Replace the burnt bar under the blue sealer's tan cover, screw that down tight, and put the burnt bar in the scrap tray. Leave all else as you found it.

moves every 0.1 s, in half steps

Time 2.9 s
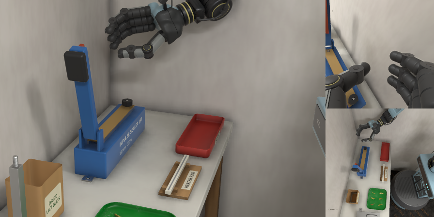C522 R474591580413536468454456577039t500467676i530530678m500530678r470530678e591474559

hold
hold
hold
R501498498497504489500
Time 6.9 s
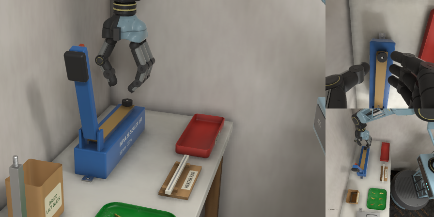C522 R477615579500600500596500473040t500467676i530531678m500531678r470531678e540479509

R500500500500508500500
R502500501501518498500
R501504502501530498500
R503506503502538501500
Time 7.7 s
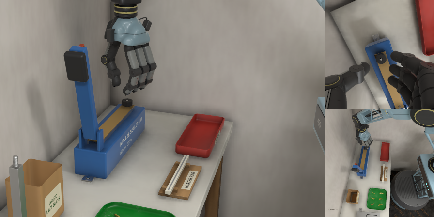C522 R478617580500600500576500435040t500467676i530531678m500531678r470531678e535482504

R504512501500544500500e455536446
R504514501500544500500e451544445
R505518504501540498500e443558437
R503520503501534498500e434572430
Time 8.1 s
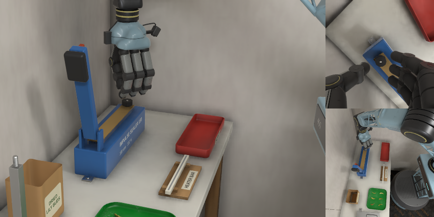C522 R479620580500600499552500415040t500467676i530531678m500531678r470531678e525492493

R500524500502522501500e446564448
R501526502502512501500e466542472
R503528503e476532489
R500526500e481526493
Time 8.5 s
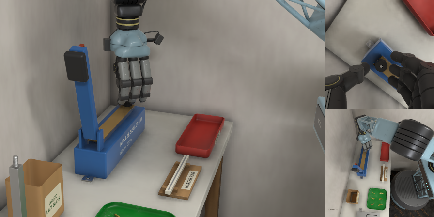C522 R479625581500600500542500409040t500467676i530531678m500531678r470531678e516502485

R501516498e489516495
R500504500e496506499
hold
hold
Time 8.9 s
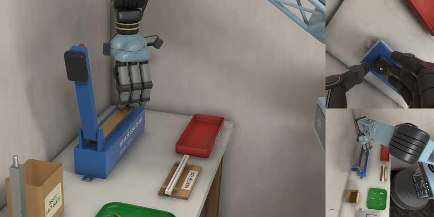C522 R479627580500600500542500409040t500467676i530531678m500531678r470531678e515504485

Rt500502500i500498500m500498500r500498500
R502502499t500505500i500495500m500495500r500495500
R502502499500498500500t500509500i500491500m500491500r500491500
Rt500511500i500489500m500489500r500489500
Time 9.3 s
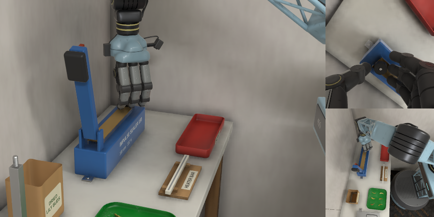C522 R479628580500600500543500410032t500471676i530526678m500526678r470526678e515504485

R500498500500498500500t500502500i500499500m500499500r500499500
R500500500500498500500t500504498i500499499m500497498r500499499
R500500500500498500500t500509495i500498498m500494497r500498498
R500500500500492500500t500514494i500494497m500491497r500494497
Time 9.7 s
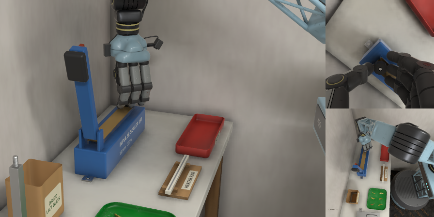C522 R479628580500600500544500410025t500476675i530522677m500525678r470522677e515504485

R500498500500460500500i500495498r500495498
R500498500500428500500t500513496i500495499m500489497r500495499
R501498498498408499500
R501498498498402499500i500497500m500488497r500497500
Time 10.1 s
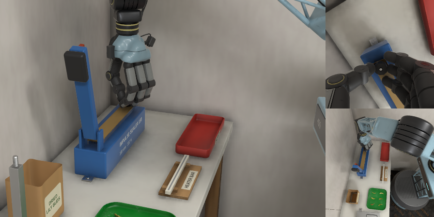C522 R479628580500600500578500437023t500478674i530516675m500525678r470516675e518499489

R501500496498402499500t500513496i500498500m500487497r500498500
R501500496500402500500i500498500r500498500e527470532
R503500497500402500500t500514495i500498500m500486496r500498500
R503500497498400499500
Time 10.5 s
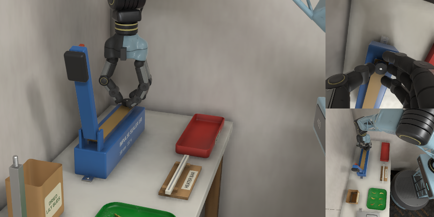C522 R478628580500600501600500502023t500479675i530514675m500525679r470514675e524492496

R505500497498400499500
R505500497498400499500i500499500r500499500
R505500497498400499500
R507500498498398499500m500485496
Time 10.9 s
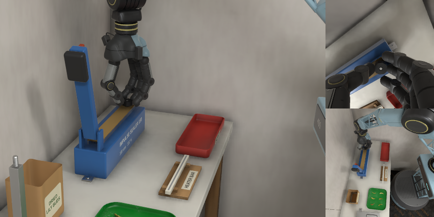C522 R478628580500600500574500567023t500479675i530512675m500525679r470512675e530487505

R507500498500396500500
R506500500500396500500
R506502502498396499500e525484538
R506502502498398499500
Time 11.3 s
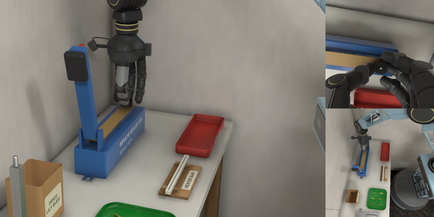C522 R478627579500600500509500600023t500479675i530512675m500525679r470512675e536483513

R506502502498398499500
R505502504498396499500i500499500m500484495r500499500
R503502503498396499500
R503502503500398500500
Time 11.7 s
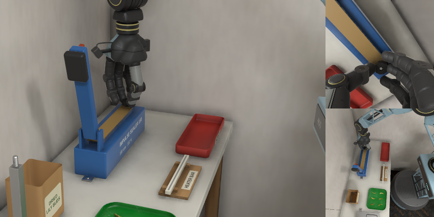C522 R479627579500600500439500579023t500479675i530512675m500525679r470512675e541481521

R503502503499398502500
R503502505498396499500
R501502504498396499500
R501502504500398500500
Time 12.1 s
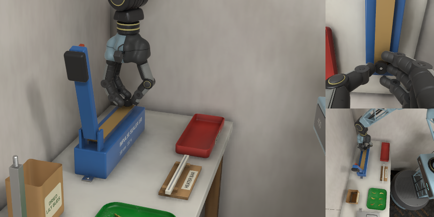C522 R479627580500600500402500518023t500479675i530511675m500525679r470511675e547479529

R501500504499398502500
R499502504498396499500t500513496m500483495
R497502503498396499500
R498502501500396500500
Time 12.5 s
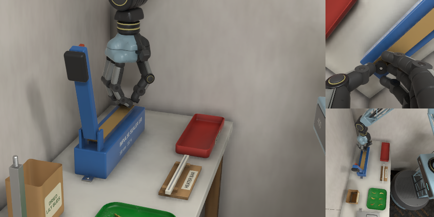C522 R480627580500600500415500447023t500479675i530511675m500525679r470511675e551479537

R498502501499398502500
R498502501499398502500
R496502501498396499500t500514495i500499500m500482494r500499500e518506534
R496502499498396499500
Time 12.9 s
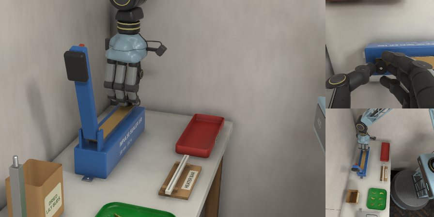C522 R479627581500600500473500404022t500480675i530511675m500526679r470511675e556480544

R497502497500396500500
R497502497499398502500
R497502497498398501500
R497502495498396499500
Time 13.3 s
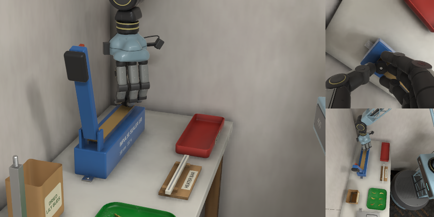C522 R479627581500600500545500411022t500480675i530511675m500525679r470511675e561482552

R497502495500396500500
R499502496500406500500
R499502496498442499500
R501502496
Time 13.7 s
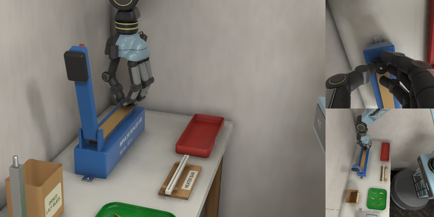C522 R478627581500600501588500453022t500480675i530510675m500526679r470511675e564484559

hold
hold
R502502499t500509497m500486496
R504502499500508500500t500503499m500496499
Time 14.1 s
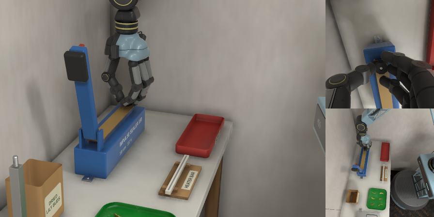C522 R478627581500600500589500454023t500479675i530510675m500526679r470511675e564484559

R504502499500542500500t500499500m500501500
R504502499500580500500i500501500r500501500
R504502499500600500500i500502500m500501500r500502500
R504502501500604500500t500500499m500501500
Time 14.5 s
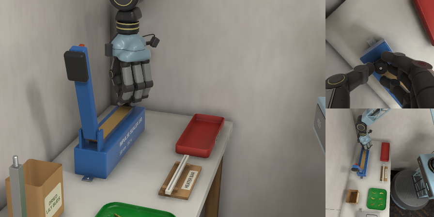C522 R479627581499600500551501414027t500477676i530512675m500527680r470512675e562482554

R504502501501604498500t500498499i500504500m500504499r500504500
R502502499499604498500t500493500i500511501m500506499r500511501
R501500498500604500500t500490500i500514502r500514502
R502498501500602500500t500493501i500512502m500501499r500512502
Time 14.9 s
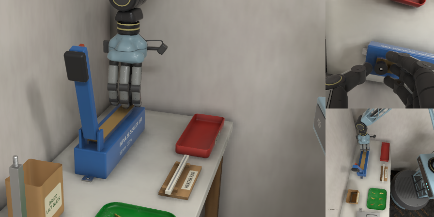C522 R479628581500600500479500402039t500470675i530523677m500533679r470523677e557481547

R502498499500602500500t500497501i500508502m500498500r500508502
R501500498501602498500m500496500
R501500498501602498500m500497500
R501500498502602499500
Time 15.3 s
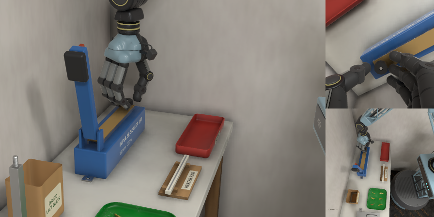C522 R479627581500600500418500442037t500469676i530528678m500529678r470528678e553479539

R502500499502602501500
R501500498500602500500
R501500498500602500500
R501500498501602498500
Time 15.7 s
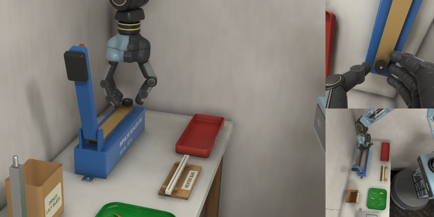C522 R480627580500600500401500513037t500469676i530528678m500529678r470528678e548479531

R501500496501602498500
R501500498500602500500
R500500500502602501500
R498500499502602501500
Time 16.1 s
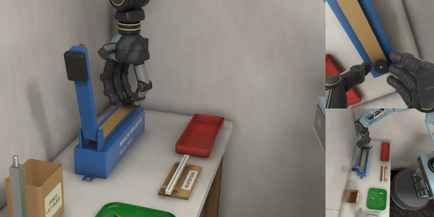C522 R480627580500600500436500577037t500469676i530528678m500529678r470528678e543480523

R499500498501602498500
R498500499500600500500
R498500499500600500500e471514455
R498500499500602500500
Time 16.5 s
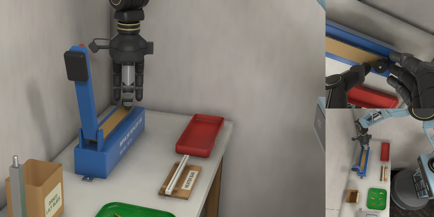C522 R479627580500600499504501600037t500469676i530528678m500529678r470528678e537482515

R498500499502602499500
R499500502502602499500
R498502499500602500500
R498500501500602500500
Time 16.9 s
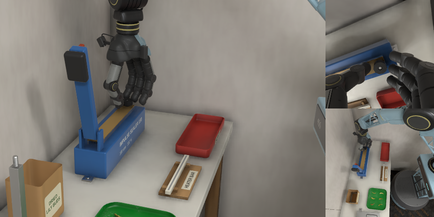C522 R479628580500600500571501571037t500469676i530528678m500529678r470528678e531486506

R499500502500600500500
R499500502502598499500
R500500500502598499500
R499500502502598501500
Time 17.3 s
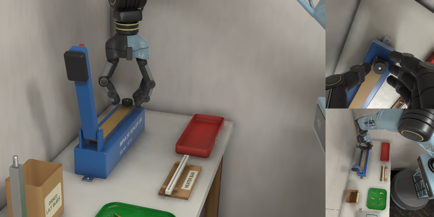C522 R478627580500600500600500506037t500469676i530528678m500529678r470528678e525491498

R501500502500598500500
R501500502500598500500
R500502500500598500500
R500500500502596501500
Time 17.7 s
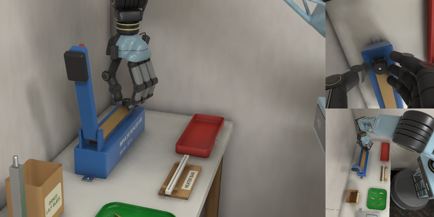C522 R479628580500600500580500440037t500469676i530528678m500529678r470528678e520497491

R501500502500594500500
R501500502500584500500e473538468
R500500500500552500500
hold
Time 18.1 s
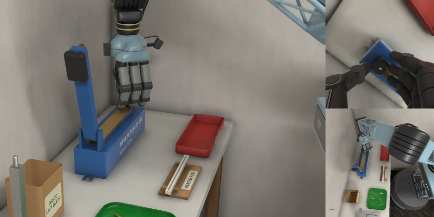C522 R479628580500600500542500409037t500469676i530528678m500529678r470528678e515504484

R502500501500502500500
hold
hold
Rt500501500i500499500m500499500r500499500
Rt500504500i500496500m500496500r500496500
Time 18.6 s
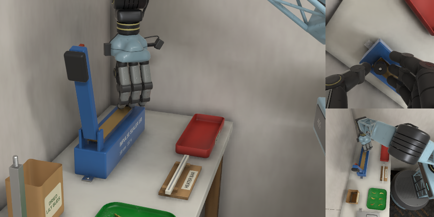C522 R479628580500600500542500409036t500469676i530528678m500529678r470528678e515504484

R500500500500498500500t500508500i500493500m500492500r500493500
Rt500506500i500495500m500494500r500495500
R500500500500498500500t500506500i500495500m500498500r500495500
Rt500501500i500495500m500500499r500495500
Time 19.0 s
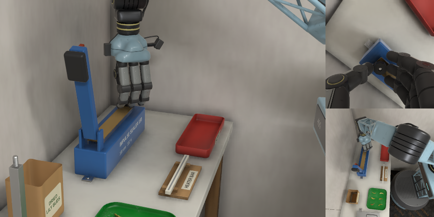C522 R479628580500600500543500410027t500475676i530521678m500525679r470521678e515504484

R500500500500498500500t500505498i500498499m500496498r500498499
R500500500t500508497i500498499m500493498r500497499
R500500500500492500500t500512496i500497498m500491498r500497498
R500500500500460500500
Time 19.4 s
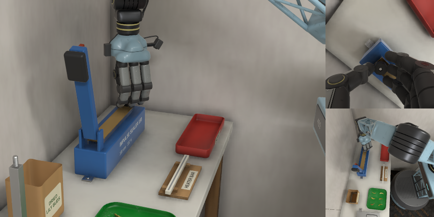C522 R479628580500600500548500412025t500477676i530518677m500525678r470518677e515504485

R500500500500426500500i500497499m500490498r500497499
R499500498500408500500
R501500498500404500500
R501498496500402500500
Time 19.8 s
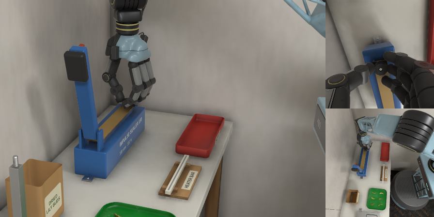C522 R478628580500600500591500459024t500477676i530516676m500525679r470515676e520497491

R501500496498400499500
R501500496498400499500
R503500497500402500500
R504500495500402500500
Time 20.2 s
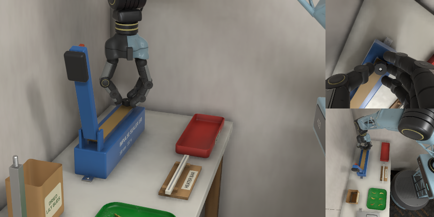C522 R478628580500600500596500528024t500477676i530516676m500525679r470515676e526491499

R505500495500400500500
R505500497498398499500
R505500497498396499500e525480538
R504500499498396499500
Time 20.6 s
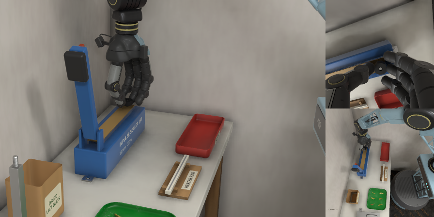C522 R478628579500600500552500585024t500477676i530516676m500525679r470515676e531486507

R506500500500396500500
R506500500500396500500
R506500502498398499500
R506500502498398499500t500510496i500499500m500489496r500499500
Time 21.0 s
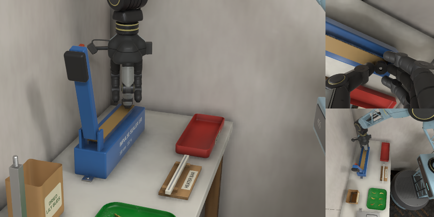C522 R479627579500600500481500598024t500478676i530516676m500525679r470515676e537483514

R505500504498396499500
R505500504498396499500
R503500503498398499500
R503500503499398502500
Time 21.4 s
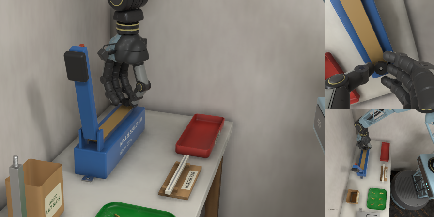C522 R479627579500600500420500560024t500478675i530515676m500525678r470514676e543480523

R503500505499396502500
R503500505498396499500
R501500504498396499500
R501498504500398500500
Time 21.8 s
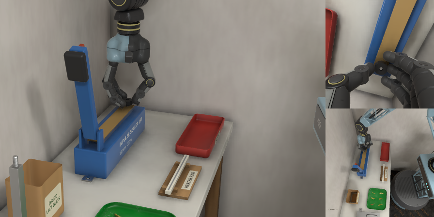C522 R480627580500600500400500490024t500478675i530515676m500525678r470514676e548479531

R501498504500398500500
R499500504500396500500
R499500504498396499500
R499498502498398499500e520502534
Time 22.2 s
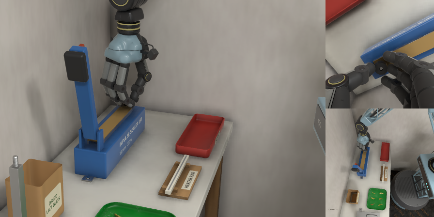C522 R480627581500600500433500425024t500479675i530515676m500526678r470514676e553479539

R499500502500398500500
R498500501499398502500
R498498501499398502500
R498498499500398500500
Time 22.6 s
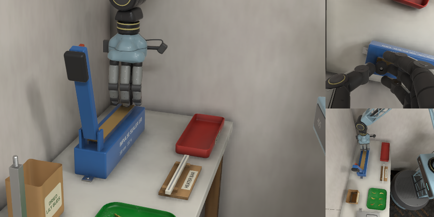C522 R479627581500600500501500400024t500479675i530515676m500526678r470514676e557480547

R499498498500398500500
R499498498500398500500
R501500498500398500500
R501500498500398500500
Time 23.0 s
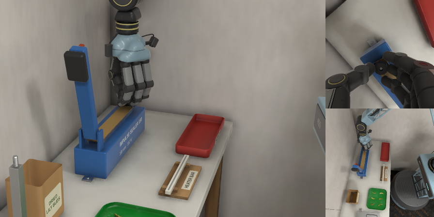C522 R479627581500600501568500427024t500478675i530515676m500525678r470514676e562482554

R501498498498408499500
R502498499498444499500
R502500499500480500500
R502498499
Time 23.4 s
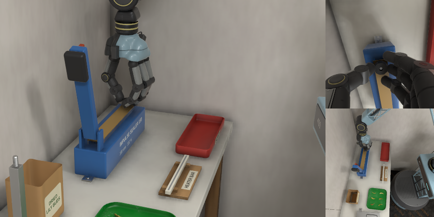C522 R478627581500600501589500455024t500478675i530515676m500525678r470514676e565484560

hold
Rt500506498m500491498
Rt500502500m500497500
R502500499500512500500t500499500m500501500
R502500501500548500500i500501500r500501500
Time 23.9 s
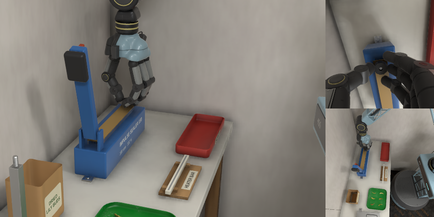C522 R479627581500600500588500452026t500477676i530515676m500526679r470514676e565484559

R502500501500582500500t500500499i500502500m500501499r500502500
R502500501500600500500t500500499m500501499
R502500501500602500500t500497499i500504500m500503499r500504500
R502500501500602500500t500493500i500509501m500505500r500510501
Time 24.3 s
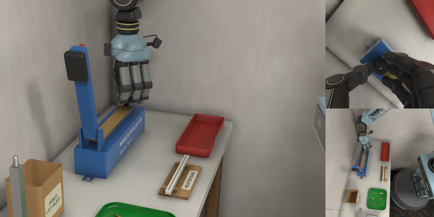C522 R479627581500600500541500409029t500475675i530517676m500528678r470516676e561482552

R502500499501602498500i500510501r500510501
R502500499501602498500i500508502m500502501r500509502
R501498498500602500500t500498501i500505501m500499500r500505501
R502498501502602501500m500498500
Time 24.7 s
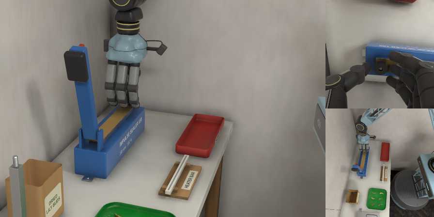C522 R479627581500600500468500405038t500470675i530527678m500531678r470527678e556480544

R502500501502602499500m500497499
R502500499501602498500i500501500m500498500
R501500498500602500500
R502500499500602500500
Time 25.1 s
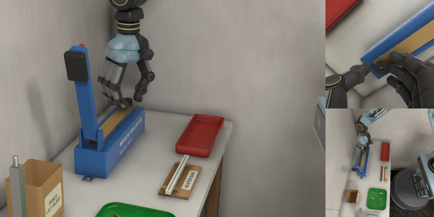C522 R480627581500600500412500452036t500469676i530528678m500529678r470528678e551479536

R501500496500602500500
R501500498501602498500
R501500498501602498500
R499500498502602501500
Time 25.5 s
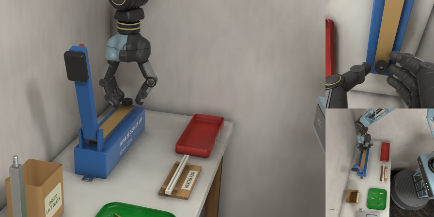C522 R480627580500600500403500524036t500469676i530528678m500529678r470528678e546479529

R499500498502602501500
R501500498500602500500
R500502500500602500500
R498500499501602498500
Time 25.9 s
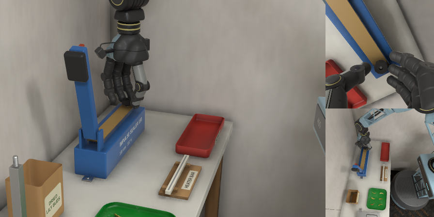C522 R479627580500600500445500583036t500469676i530528678m500529678r470528678e542481521

R499498498501600498500
R499500498502600501500
R498500499502602501500
R498500501500602500500
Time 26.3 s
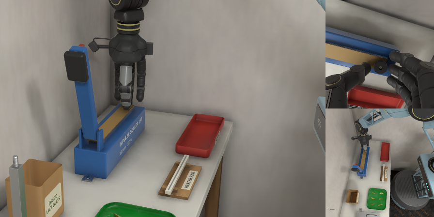C522 R479627579500600500515500599036t500469676i530528678m500529678r470528678e536483513

R498500501500602500500
R499500502501602498500
R500500500502602499500
R498500499502600501500
